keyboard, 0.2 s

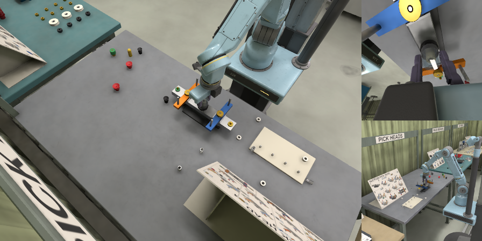R 104 677 492, 0 100 1, -76 1 -65, 33. Base. Camera 775, 1 86 50, 100 -1 0

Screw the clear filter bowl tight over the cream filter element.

> d2 s6 e23 x32
